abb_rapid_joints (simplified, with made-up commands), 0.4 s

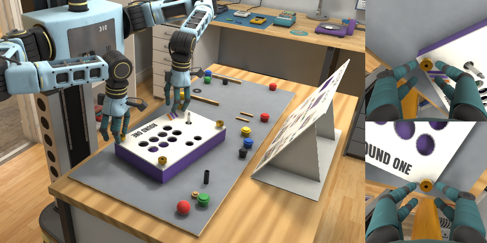R joints 99 49 -97 122 -82 90 -45, 377 -153 87, -7 -4 -100, 46 -89 0, 36, tips 18 -26 131, 19 26 131, -19 25 131, -19 -25 131. L joints 111 42 -110 118 -75 74 43, 394 107 85, -4 -8 -100, 88 -47 0, 34, tips 18 25 131, 19 -25 131, -19 -25 131, -19 25 131. Torso joints 655. Base. Camera 1082 -743 679, -52 68 -52, 78 63 3
T_ROB_R: MoveAbsJ [98.8,49.2,-96.6,121.5,-81.8,90.3,-45.4], v10, fine, tool0;
T_ROB_R: g_MoveTo 35.8;
T_ROB_R: Set_thumb [18.4,-25.9,131.0];
T_ROB_R: Set_index [18.6,26.1,131.3];
T_ROB_R: Set_middle [-18.6,24.8,130.6];
T_ROB_R: Set_ring [-18.6,-25.2,131.1];
T_ROB_L: MoveAbsJ [111.3,42.0,-110.4,117.7,-74.8,74.2,42.7], v10, fine, tool0;
T_ROB_L: g_MoveTo 34.3;
T_ROB_L: Set_thumb [18.4,25.1,130.9];
T_ROB_L: Set_index [18.6,-25.5,130.8];
T_ROB_L: Set_middle [-18.6,-25.0,130.6];
T_ROB_L: Set_ring [-18.6,25.2,131.2];
Set_torso [654.9];
Set_base [0.0,0.0,0.0];

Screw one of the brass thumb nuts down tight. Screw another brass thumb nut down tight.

T_ROB_R: MoveAbsJ [97.7,49.0,-95.9,121.6,-87.2,92.1,-104.8], v40, fine, tool0;
T_ROB_R: g_MoveTo 35.6;
T_ROB_R: Set_thumb [18.4,-26.1,131.0];
T_ROB_R: Set_index [18.6,26.4,131.2];
T_ROB_R: Set_middle [-18.6,24.6,130.6];
T_ROB_R: Set_ring [-18.6,-24.6,130.5];
T_ROB_L: MoveAbsJ [115.6,40.6,-115.4,118.0,-77.6,69.2,103.1], v50, fine, tool0;
T_ROB_L: g_MoveTo 34.8;
T_ROB_L: Set_thumb [18.4,25.0,130.9];
T_ROB_L: Set_index [18.6,-25.6,130.8];
T_ROB_L: Set_middle [-18.6,-24.8,130.8];
T_ROB_L: Set_ring [-18.6,24.5,130.6];
Set_torso [657.2];
Set_base [0.0,0.1,0.0];
